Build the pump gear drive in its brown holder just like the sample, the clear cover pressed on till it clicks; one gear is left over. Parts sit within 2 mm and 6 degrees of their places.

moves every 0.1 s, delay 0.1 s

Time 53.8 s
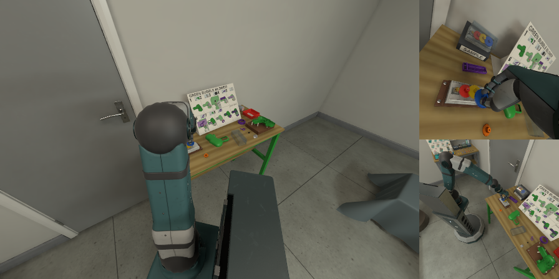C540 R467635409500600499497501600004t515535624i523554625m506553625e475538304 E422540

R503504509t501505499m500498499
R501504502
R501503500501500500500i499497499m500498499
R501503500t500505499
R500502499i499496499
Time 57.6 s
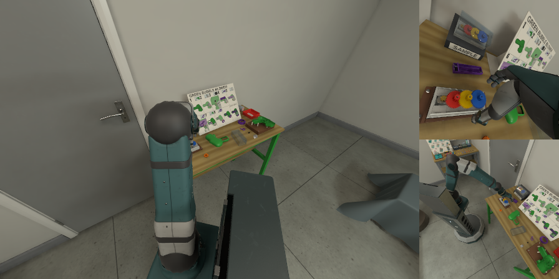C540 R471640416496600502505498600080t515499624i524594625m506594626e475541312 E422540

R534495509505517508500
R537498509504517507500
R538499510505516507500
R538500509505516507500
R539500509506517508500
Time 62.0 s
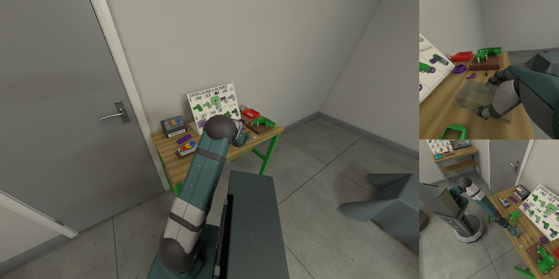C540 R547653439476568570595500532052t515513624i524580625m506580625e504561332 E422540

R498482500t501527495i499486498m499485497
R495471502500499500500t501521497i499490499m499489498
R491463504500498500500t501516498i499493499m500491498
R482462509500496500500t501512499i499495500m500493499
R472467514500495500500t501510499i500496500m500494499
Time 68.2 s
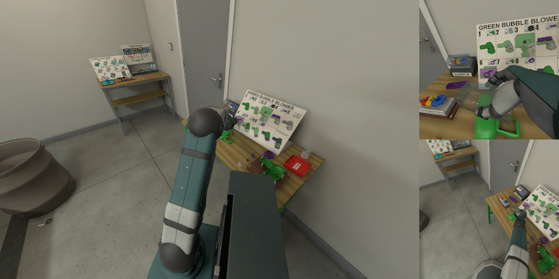C540 R525632449467568565589500546053t515512625i524580625m506580626e493554328 E422540

hold
hold
hold
R494500509500499500500 B500500500
R487500520500497500500
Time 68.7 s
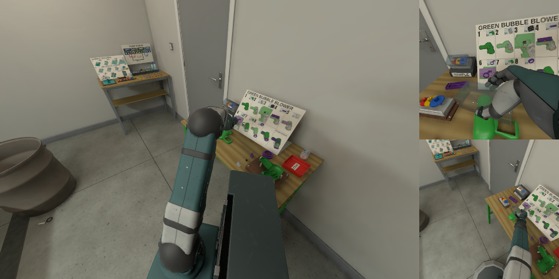C540 R525632450467568565589500546053t515512625i524580625m506580626e493554329 E422540

R480500532500496500500
R475499538500495500500
R473499541500495500500
R472499542501495500500
R472500542501495500500
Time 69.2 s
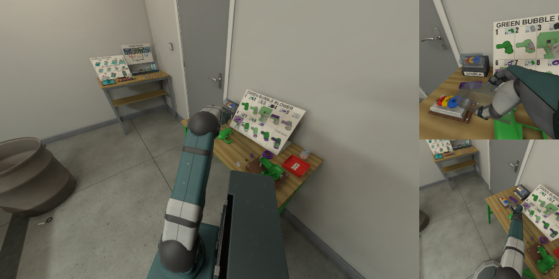C540 R514632465462568562585500552053t515512625i524580625m506580626e491562338 E422540

R472499542501495500500
R472499542500495500500
R474499540500496500500
R478500533501497500500
R484500525501498500500t502520497
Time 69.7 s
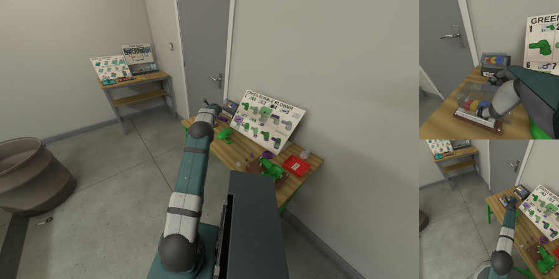C540 R499632487456569558580501560053t515512625i524580625m506580626e487581352 E422540

R491501514501499500500
R497503505
R500503500
R500503499501500500500t501518497
R500503500
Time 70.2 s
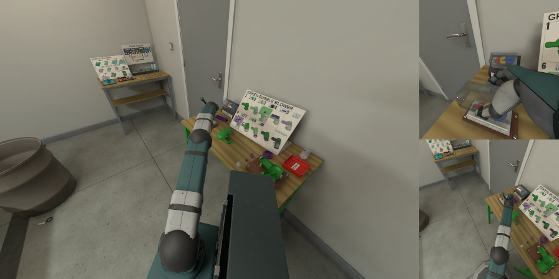C540 R495633494455568558579500562052t515512624i524580625m506580626e486592356 E422540

hold
R500500500
hold
R500500500
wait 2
R501505499
R502510499501501500500
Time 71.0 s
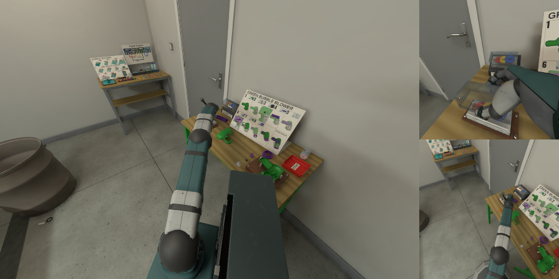C540 R495634494455568558579500562053t515512624i524580625m506580626e486592356 E422540

R502517500
R501521500
R500520500
R500515500
R500509499
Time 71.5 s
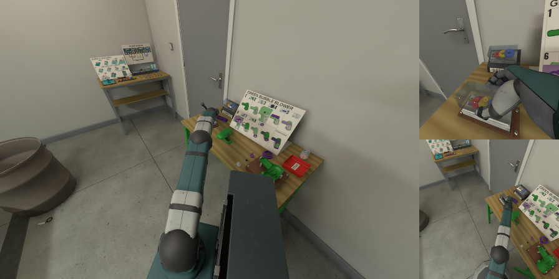C540 R496642494455567559579500561053t515512624i524580625m506580626e486594357 E422540

R500506499
R500503500
R500503500
R500503500500500500500
hold
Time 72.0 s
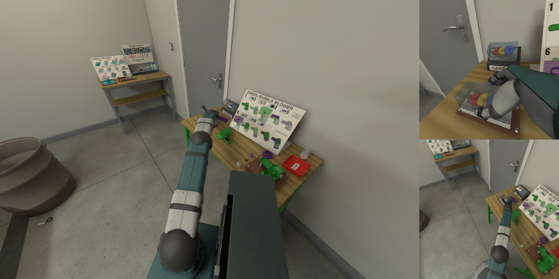C540 R496645494455567559579499561053t516512624i524580625m506579625e487595357 E422540

hold
R499505500
R499509500t499519498
R499512500
R500515500
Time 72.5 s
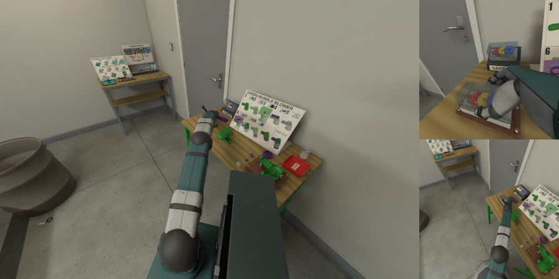C540 R496646494455566560579499561052t517512624i524580625m506579625e487596358 E422540

R500516500
R500516500t499518498
R499511500
R499506500
R500501501t498519498i498491499
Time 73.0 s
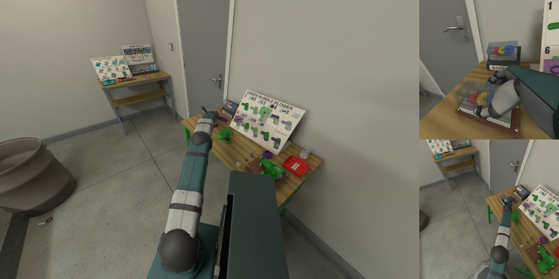C540 R496646494455566560579498561052t519512624i525580625m507579625e486596358 E422540

R500498501
R500498500t499520497i499491499m500490498
R500498500
hold
Rt501520497
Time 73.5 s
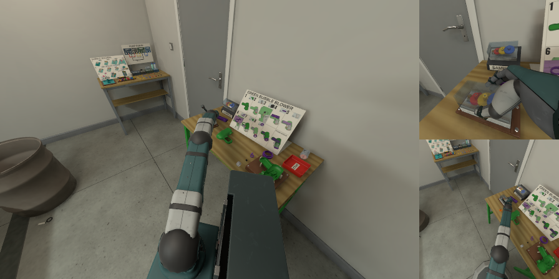C540 R496645494455567559579500561052t517512624i524580625m506580625e486595357 E422540

hold
hold
R500501500
R500503500
Rt502519498
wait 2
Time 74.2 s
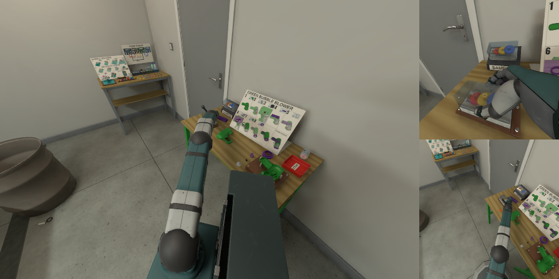C540 R496646494455567559579499561052t517512624i524580625m507579625e486596358 E422540

R500499500
R500496500
R500493500
R500490500
R500492500
R500495500
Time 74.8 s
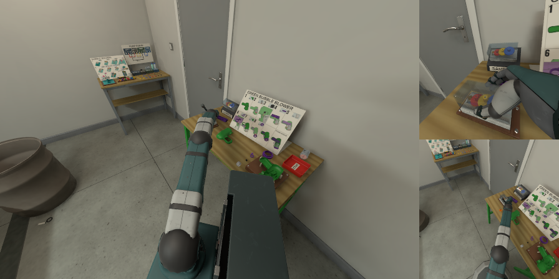C540 R496643494455567559579500561053t518512625i524580625m506579625e486594357 E422540

hold
hold
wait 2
R500499499
hold
R500499500
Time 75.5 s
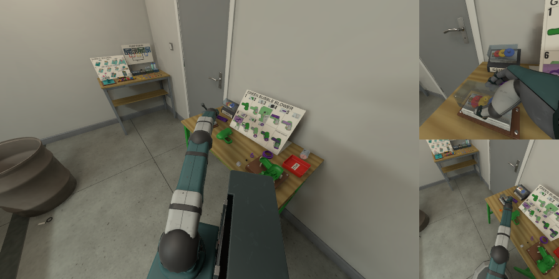C540 R496642494455567559579500561053t518512625i524580625m506579625e486594357 E422540

hold
hold
R500504500
R500508500500499499500
R500509500
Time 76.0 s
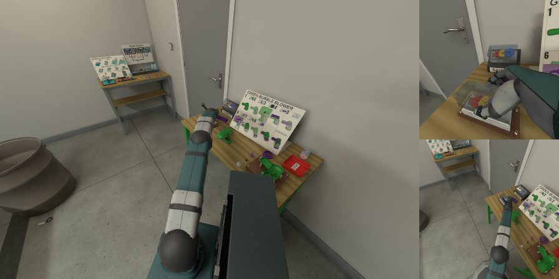C540 R496643494455567559579500561053t518512625i524580625m506579625e486594357 E422540

R499506499
R500504499
R500503500t502520497m499490498
R500506500
R500509500500501501500
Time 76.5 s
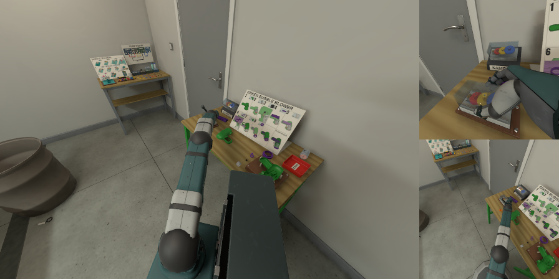C540 R496646494455567559579499562052t518512625i524580625m506579625e486595357 E422540

R500513500
R500517500
R500519500
R500521500t496519497m500490498
R500520501
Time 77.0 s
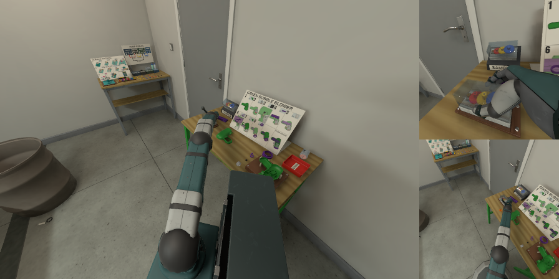C540 R496647494455566560579498561052t521513624i525580625m507579625e486596359 E422540

R500519501t495520497i498490499
hold
hold
hold
R500512500
R500507500
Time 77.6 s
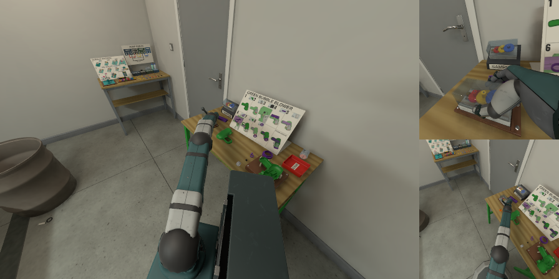C540 R496648494455566560579498561052t522512624i525580625m508579625e487597359 E422540

R500503501
R500500500
R500499500
R500498500
R500497500t498521497m499489498
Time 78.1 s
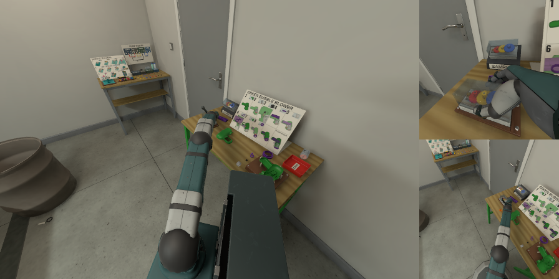C540 R496647494455567559579499561052t520512624i524580625m507580625e487596358 E422540

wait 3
Rt500520497
R499499500500500500500
hold
hold
R500502500
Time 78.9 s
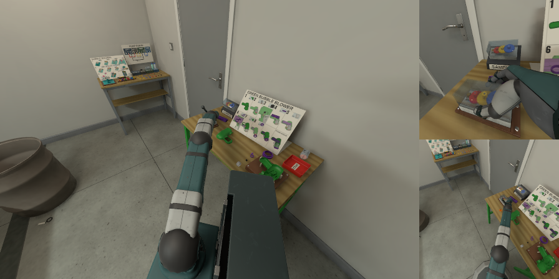C540 R496647494455567559579500561052t519512624i523580625m506580625e487596358 E422540

R500503500
Rt501520497
R499502499
hold
hold
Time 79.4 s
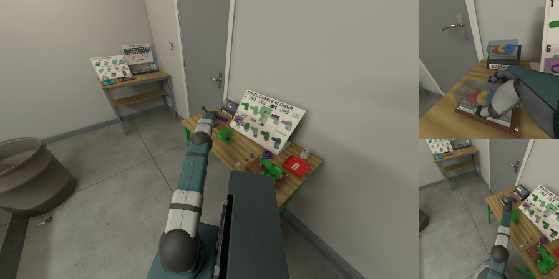C540 R496647494455567559579499561052t520512624i523580625m506580625e486596358 E422540

hold
R500501500t500510499i500495500m500495499
Rt499500500i499500500m500499500
Rt500498500i500502500m500502500
Rt500496500i500504500m500504500
Rt499491500i500510500m500511500
Rt497491500m500510500
Rt496495500i500506500
Rm500502500
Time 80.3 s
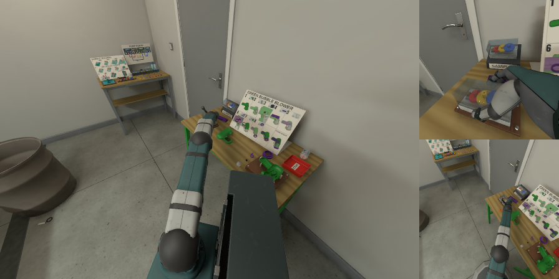C540 R496648494455567559579500561071t519503624i523590626m506590626e487596358 E422540

hold
R500499500t499501500
R501492499
R502479497
R504466493500501500500
R508458489
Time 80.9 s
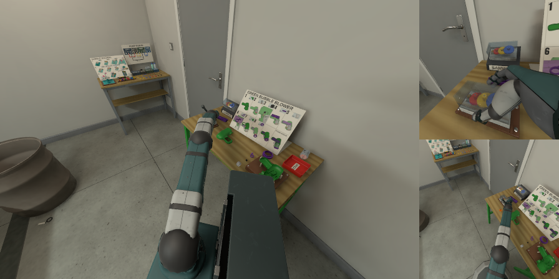C540 R496644493455567559579499561074t516502624i523591626m506592625e487594357 E422540

R511454485500502500500
R513454483500502500500
R512460483499502500500
R510470486
R507481491500501500500
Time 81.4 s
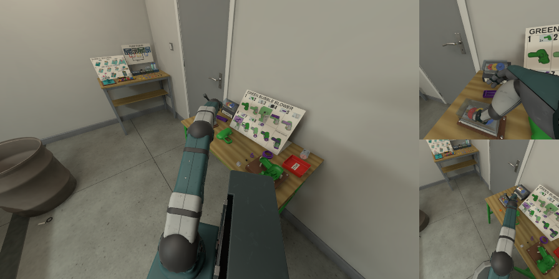C540 R502620485457567561581500558074t516502624i523591626m506592625e488574348 E422540

R503491496
hold
hold
hold
hold
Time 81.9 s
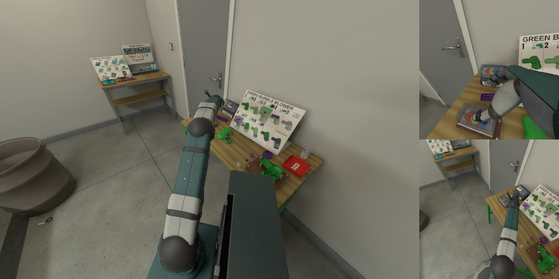C540 R504617483457567561582500558074t516502624i523591626m506592625e488573347 E422540

hold
hold
hold
hold
hold
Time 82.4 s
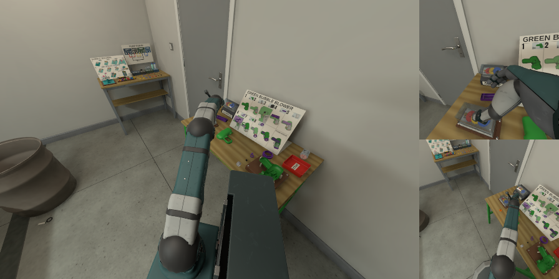C540 R504617483457567561582500558074t516502624i523591626m506592625e488573347 E422540

done
